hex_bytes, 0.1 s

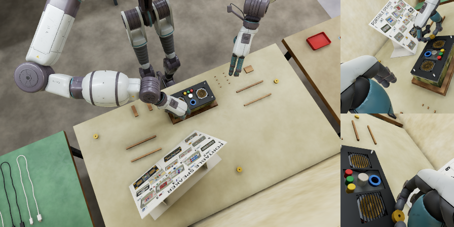R 17 1110 363, -2 100 -1, 93 2 -36, 7, tips 18 38 133, 31 76 136, 9 55 89. L 287 993 587, 1 100 0, 19 0 98, 119, tips 21 14 152, 29 -129 154, 6 -130 155. Base. Camera 1185, -1 95 31, 100 1 0

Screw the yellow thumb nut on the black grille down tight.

800800800800800800FFA800800800800800800800800800800800800800800800000800800800800800800800800800800800800
